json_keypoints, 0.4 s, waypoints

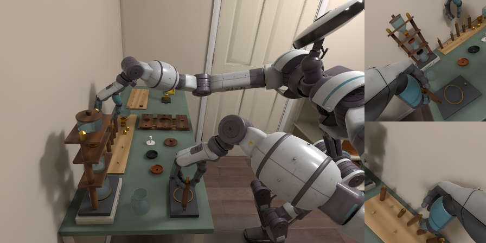R 989 -107 167, -1 0 -100, 98 20 -1, 32, tips 22 32 153, 33 84 154, 9 85 154. L 649 309 150, 0 1 -100, -100 7 0, 13, tips 22 -41 153, 34 -74 154, 9 -75 155. Base. Camera 745 845 679, -10 -87 -49, -99 7 8
{"right": {"points": [990.7, -106.6, 286.8, 963.7, -112.2, 167.1, 1014.5, -102.1, 166.4], "thumb": [21.5, 32.2, 152.9], "index": [33.5, 84.1, 154.4], "middle": [8.7, 84.7, 154.1]}, "left": {"points": [648.7, 307.9, 269.8, 632.5, 309.8, 149.8, 665.2, 307.6, 149.8], "thumb": [21.7, -41.0, 153.1], "index": [33.8, -73.8, 154.4], "middle": [9.0, -74.6, 154.6]}, "base": [0.0, 0.0, 0.000]}

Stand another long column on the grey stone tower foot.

{"right": {"points": [988.2, -105.2, 271.5, 963.4, -110.9, 151.5, 1014.1, -100.3, 151.6], "thumb": [21.6, 32.4, 153.2], "index": [33.3, 84.3, 154.2], "middle": [8.7, 84.8, 154.1]}, "left": {"points": [645.1, 304.9, 262.9, 634.9, 306.4, 142.9, 655.5, 305.0, 143.0], "thumb": [20.8, -48.4, 151.9], "index": [33.4, -71.8, 153.9], "middle": [8.8, -69.5, 152.5]}, "base": [0.1, 0.0, 0.000]}
